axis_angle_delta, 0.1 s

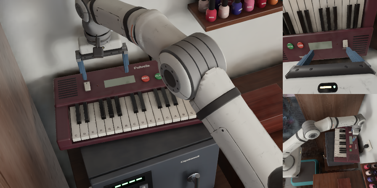R 745 199 91, 0 0 -100, 15 99 0, 110. Camera -55 310 836, 66 -17 -73, -33 -94 -7

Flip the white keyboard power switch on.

position: 0.0 -0.1 -0.9; rotation: 0.14 -0.99 -0.04 0.1
